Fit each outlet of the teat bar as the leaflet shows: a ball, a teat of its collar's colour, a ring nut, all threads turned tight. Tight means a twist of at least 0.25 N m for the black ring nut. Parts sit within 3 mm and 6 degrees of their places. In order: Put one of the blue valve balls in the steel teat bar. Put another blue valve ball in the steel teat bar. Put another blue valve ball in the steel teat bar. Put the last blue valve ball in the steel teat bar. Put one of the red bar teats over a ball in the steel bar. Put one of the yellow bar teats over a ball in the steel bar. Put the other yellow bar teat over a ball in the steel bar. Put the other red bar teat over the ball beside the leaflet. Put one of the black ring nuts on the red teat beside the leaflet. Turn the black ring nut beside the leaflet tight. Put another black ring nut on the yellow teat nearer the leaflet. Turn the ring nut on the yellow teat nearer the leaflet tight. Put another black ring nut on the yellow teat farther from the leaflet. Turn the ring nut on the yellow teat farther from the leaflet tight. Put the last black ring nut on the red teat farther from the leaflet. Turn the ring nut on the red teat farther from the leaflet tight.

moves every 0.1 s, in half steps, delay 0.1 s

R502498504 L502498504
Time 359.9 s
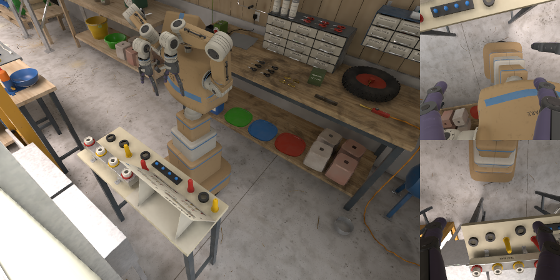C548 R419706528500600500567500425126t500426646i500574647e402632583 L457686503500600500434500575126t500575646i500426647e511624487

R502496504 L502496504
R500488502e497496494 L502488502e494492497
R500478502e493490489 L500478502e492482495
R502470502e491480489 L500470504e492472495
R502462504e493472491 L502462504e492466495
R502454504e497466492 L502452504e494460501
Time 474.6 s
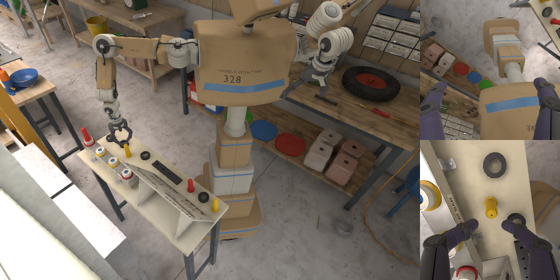C548 R388749466500600500584500554034t500474646i500525646e397626485 L585637425497596527401500488126t500575646i500426647e616566458

hold
hold
hold
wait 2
R502498500
hold
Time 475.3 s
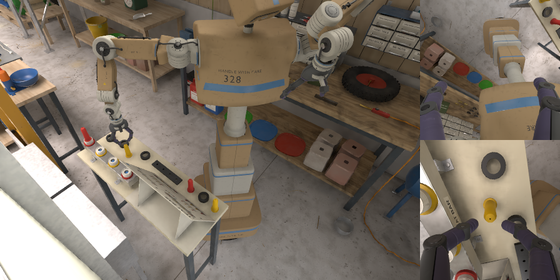C548 R388750467500600500585500553034t500474646i500525646e397626484 L585637425497596527401500488126t500575646i500426647e616566458

R502498500
hold
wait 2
R504506502
R504518500e496514467
R504534500e498524449
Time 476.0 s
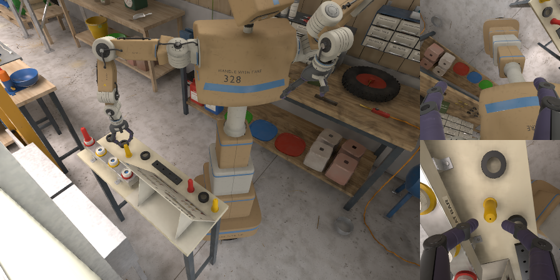C548 R388751466500600500585500553034t500474646i500525646e397627483 L585637425497596527401500488126t500575646i500426647e616566458

R504542502e500534444
R502540504
R502532504
R504522504
R504510502
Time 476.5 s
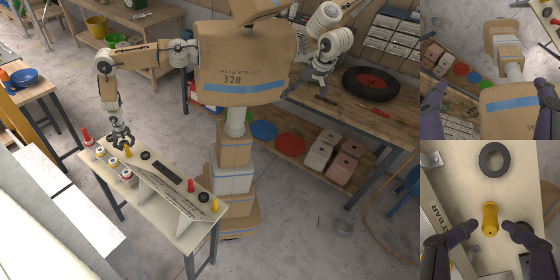C548 R389762466500600500585500553034t500474646i500525646e397635471 L585637424497596527401500488126t500575646i500426647e616566458

R502502500
hold
R502498502
hold
Rt500505500i500496500
hold
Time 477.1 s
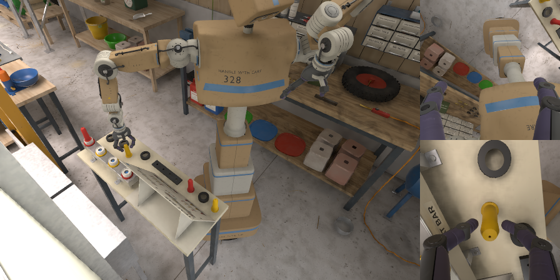C548 R389763466500600500585500553032t500476646i500524646e398637469 L585637425497596527401500488126t500575646i500426647e616566458

Rt500505500i500496500
Rt500504500i500496500
Rt500504500i500496500
Rt500501500i500499500
R502494502t500503499i500495498
R502484502t500506497i500490496
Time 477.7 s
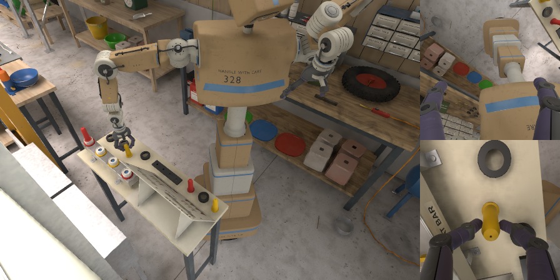C548 R389763466500600500585500553023t500481646i500521647e398636469 L585637425497596527401500488126t500575646i500426647e616566458

R500468502t500508497i500487496
R490442499e495452532 Le494500497
R478420496502502500500t500508497e496438540
R459412487
R446416476498500500500
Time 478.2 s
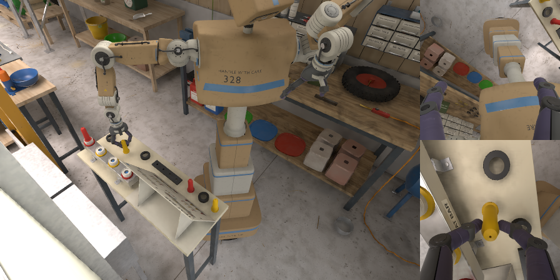C548 R386752466500600501585500553019t500482645i500518646e397627476 L585637425497596527401501488126t500575646i500426647e616566458

R432422476
R428432474
R426444474
R430458476
R446484482
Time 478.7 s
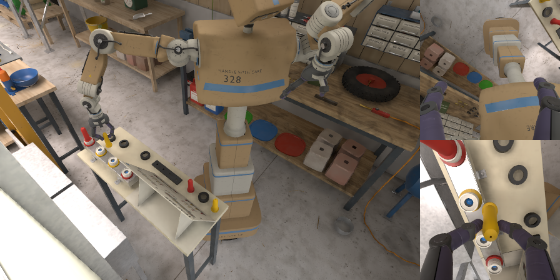C548 R368733459500600500585500553018t500483645i500518646e397618481 L585637425497596527401501488126t500575646i500426647e616566458

R459506487
R479516494
R492516499
hold
hold
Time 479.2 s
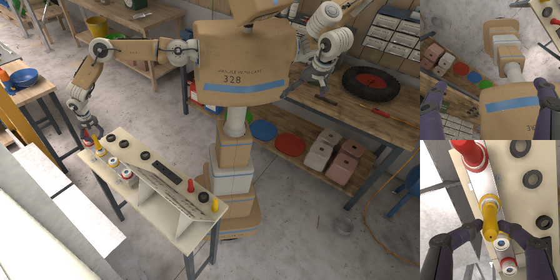C548 R358734455500600500585500553018t500483645i500517646e397625475 L585637424497596527401500488126t500575646i500426647e617566458

hold
hold
R504508504
R503516506
R504516504
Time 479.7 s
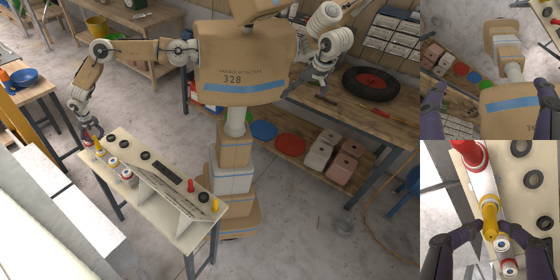C548 R359736455500600500585500553018t500483645i500517646e397626474 L585637425497596527401500488126t500575646i500426647e617566458

R502512502
hold
hold
hold
hold
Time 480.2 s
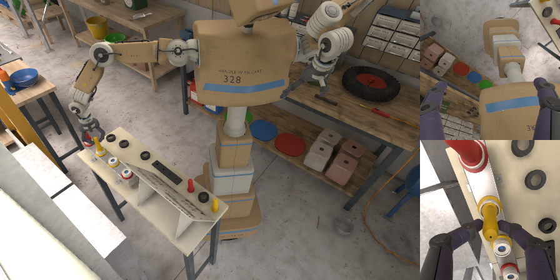C548 R358738455500600500585500553018t500483645i500517646e397627473 L585637425497596527401500488126t500575646i500426647e617566458

Rt500506498i500492497
Rt500502499i500497499
Rt500499500i500501500
R504494502t500497500i500503500
R504482502t500495500i500505500
R504466502
R504442502t500497500i500503500
R512426499t500498501i500502501
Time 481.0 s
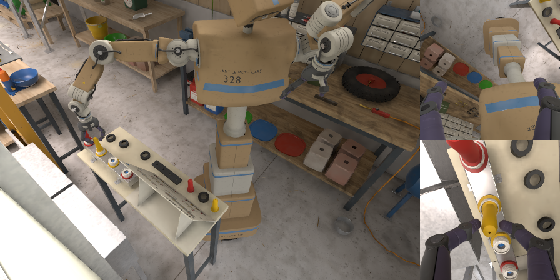C548 R359735455500600500585500553027t500478645i500522646e397625475 L585637424497596527401501488126t500575646i500426647e617566458

R538432488t500498501
R565450473i500502500
R585474461t500499500i500501500
R597490456e501496508
R602500455e498512500
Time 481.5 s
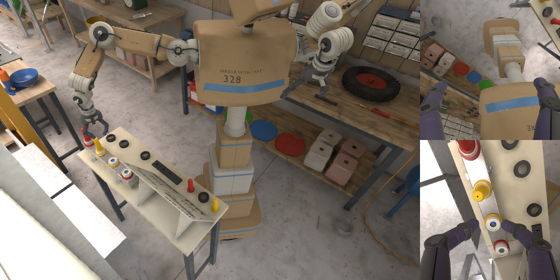C548 R373722449499600500585501553033t500475646i500525647e398613482 L586637425497596527401501488126t500575646i500426647e616566458

R600506455
R604512455
R601514457
R599516457
R601516457
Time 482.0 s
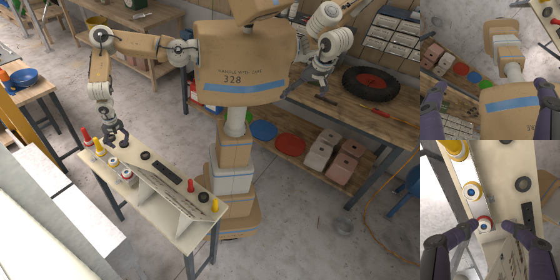C548 R397724437499600500585501553033t500475646i500525647e397618478 L585637425497596527401501488126t500575646i500426647e616566458

R601516457
R599516457
R602516455
R599516457
R601516457
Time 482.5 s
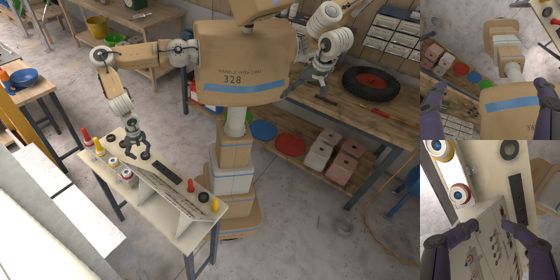C548 R426730424500600500585500553033t500475646i500525647e400636459 L585637424497596527401501488126t500575646i500426647e616566458

R603516457
R602516455e552550409
R599516457e561532406
R597514456500500500500e567516407
R601516457e577508408
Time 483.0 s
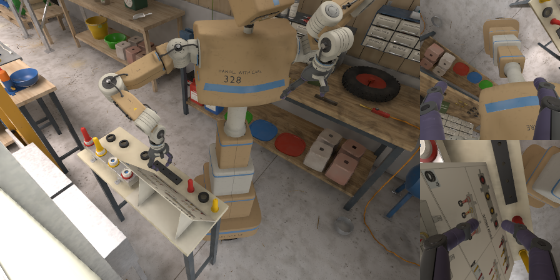C548 R453735412500600500585500553033t500475646i500525647e414648435 L586637424497596527401501488126t500575646i500426647e616566458

R599516457e584498413
R601516457e592490418
R599516459e596490428
R599516457e601500441
R599516457
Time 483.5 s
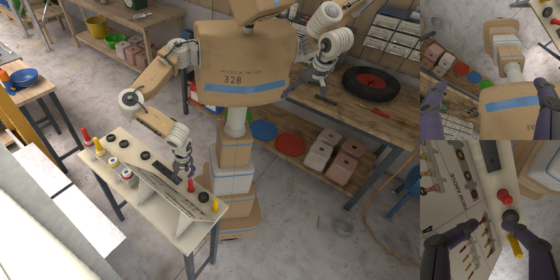C548 R480740399500600501585500553033t500475646i500525647e439647415 L586637424497596527401501488126t500575646i500426647e616566458

R597518458
R595520460
R587520463
R572518470
R553516478
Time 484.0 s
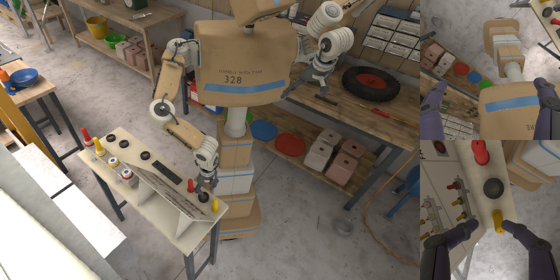C548 R502746389500600501585500553033t500475646i500525647e461651410 L586637424497596527401501488126t500575646i500426647e616566458

R534514488
R519512494
hold
R500500502
hold
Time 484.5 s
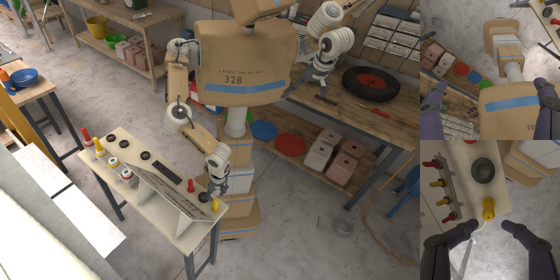C548 R511750385500600501585500553033t500475646i500525647e472653410 L586637425497596527401500488126t500575646i500426647e617566458

hold
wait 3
R498496504
hold
hold
hold
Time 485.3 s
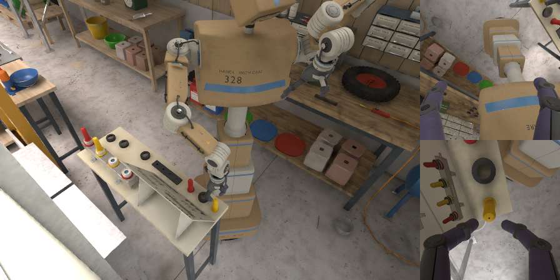C548 R511750385500600500585500553033t500475646i500525647e472653410 L586637424497596527401500488126t500575646i500426647e617566458

R498508504
R498520502
R500534502
R500542502
R500540502
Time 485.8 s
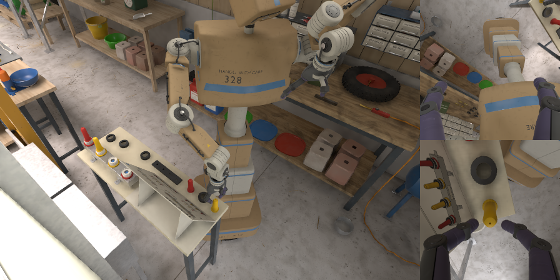C548 R510756385500600501585500553033t500475646i500525647e474656411 L586637424497596527401500488126t500575646i500426647e616566458

R500534504
R500522504
R500510504
R500504504
hold
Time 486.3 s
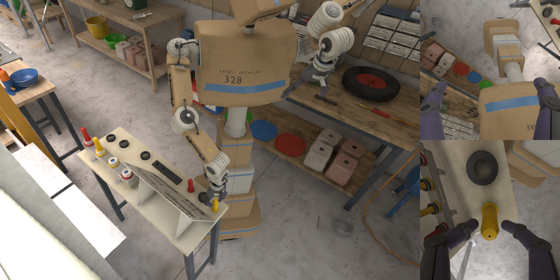C548 R510763385500600500585500553033t500475646i500525647e478661414 L586637425497596527401500488126t500575646i500426647e616566458

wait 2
Rt500505500i500495500
hold
Rt500505500i500495500
Rt500505500i500495500
Rt500505500i500495500
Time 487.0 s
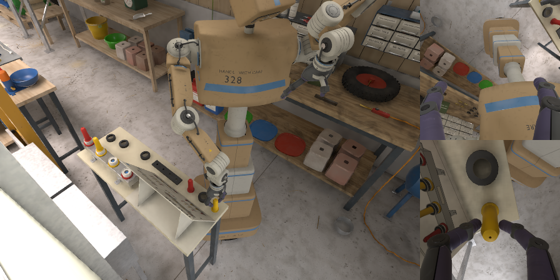C548 R510763385500600500585500553023t500480646i500520647e478661414 L586637424497596527401500488126t500575646i500426647e616566458

R500492504t500502499i500496498
R498480504t500504498i500491497
R493464505t500508497i500486495
R476442513t500508497i500488496
R451426521t500509497i500487496
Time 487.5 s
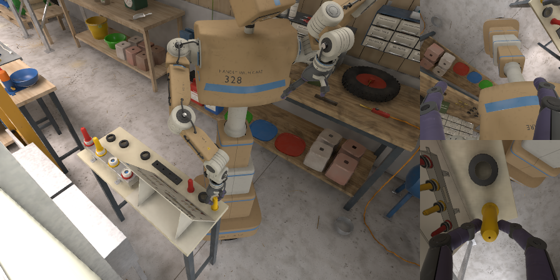C548 R509758385500600500585500553020t500481646i500518646e475659413 L586637424497596527401500488126t500575646i500426647e616566458

R428430530t500509497e400456491
R411440539
R403448542
R401454543
R398460547
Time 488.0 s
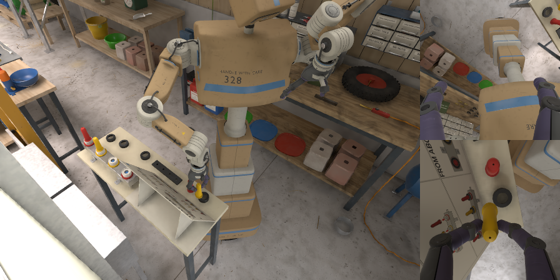C548 R488742393500600499585500553018t500482646i500517646e448649412 L586637425497596527401500488126t500575646i500426647e616566458

R398464549
R402466552
R403468556
R405472560
R408478564
